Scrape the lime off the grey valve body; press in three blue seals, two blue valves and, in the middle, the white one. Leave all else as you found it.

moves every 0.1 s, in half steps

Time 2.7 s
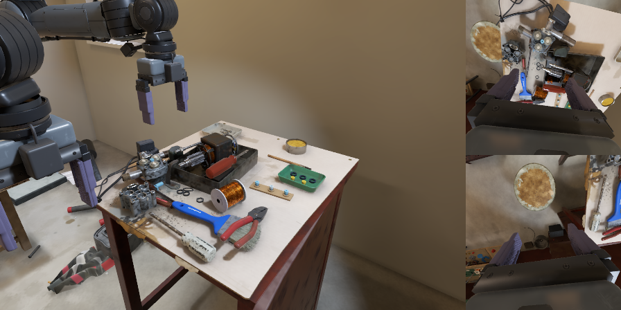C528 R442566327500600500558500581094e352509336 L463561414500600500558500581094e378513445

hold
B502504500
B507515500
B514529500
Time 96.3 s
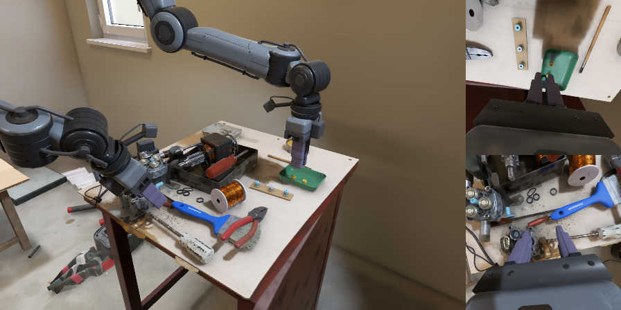C528 R458598384531588537576500435050e357525374 L542592413501600500560499580012e463518450

R500492500 L421474466
R500486500500500500500 L409480464
R498482496 L407486468500498500500
R481482478504500496500 L407492470
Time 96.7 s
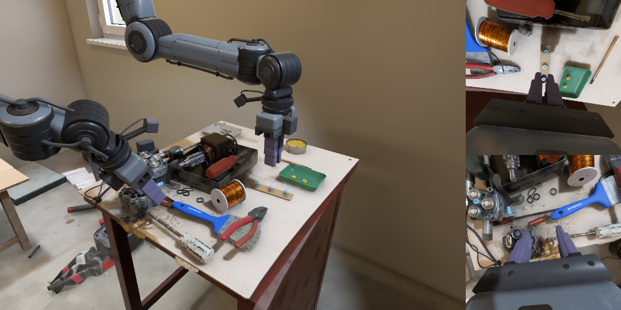C528 R458595384531588536576500435050e356525375 L523587406501600500560499580012e446524450

R463482459508500494500e481496521 L405498472
R453484449510500492500e487494520 L403500471
R455484447510500492500e492498508 L405498470
R459486453510500494500e498500498 L407498472
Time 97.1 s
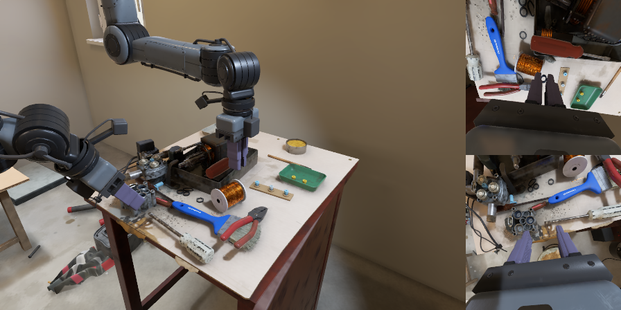C528 R448591374536584541576500435050e353524379 L502586400501600500559499580012e431527454

R463486459508500494500e498504484 L405498472500498502500
R475490473e496504482 L405498472
R488496484 L405500472
R498498496502500500500 L407504474
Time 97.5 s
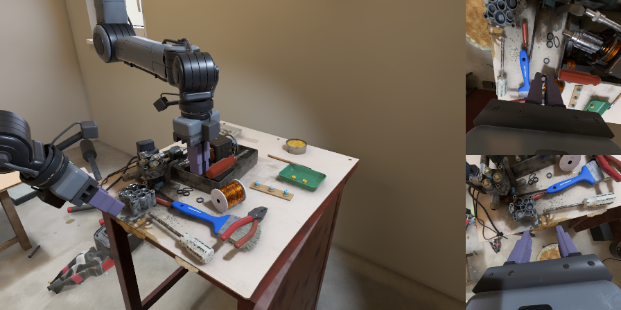C528 R442589367538581544576500435050e352525376 L480586393500600500559499581012e422527461

R500500500 L407510474
L407518474
L407524476
L413526480
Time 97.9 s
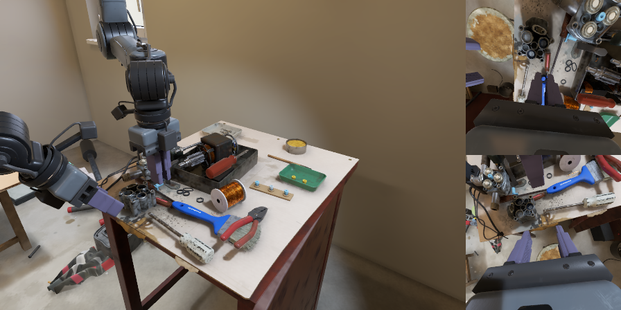C528 R442589367538581545576500435050e352525376 L460589388500600501559499581012e421526469

L423524482498498500500
L452516487
L478508495
hold
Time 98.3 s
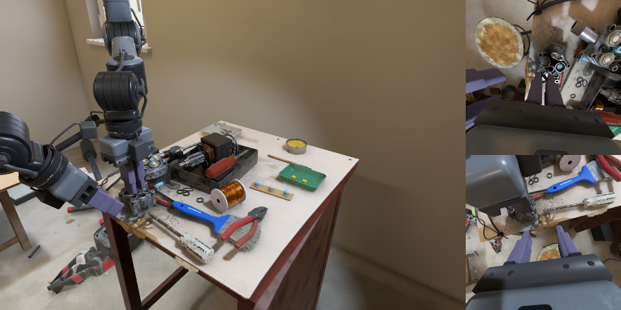C528 R442589367538581545576500435050e352525376 L448593385501600500558500582012e424526472

L498500500
hold
L500500498
L498500500
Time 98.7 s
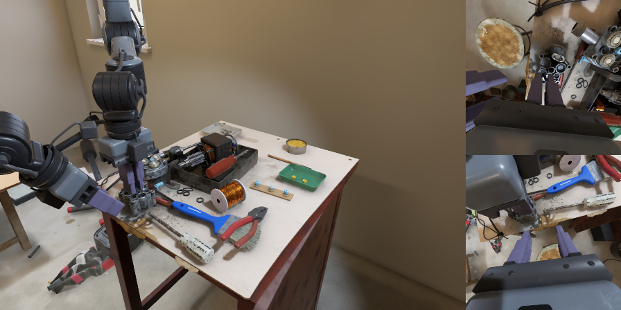C528 R442589367538581545576500435050e352525376 L448593385500600500558500582012e424526471

L490506506
L482510514
L478512519
L478512517
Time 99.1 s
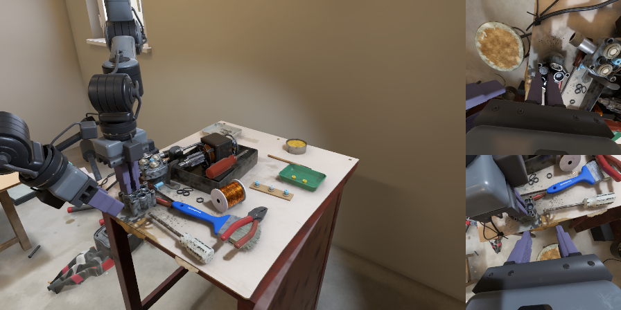C528 R442589367538581545576500435050e352525376 L444595388500600500558500582012e424525475

L486512510
L496512502
L500508500
L500504500500500500507
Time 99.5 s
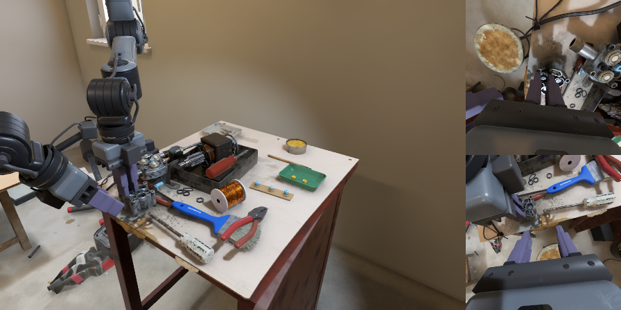C528 R442589367538581545576500435050e352525376 L443597389500600500558500582014e424525476

L500502500
hold
hold
hold
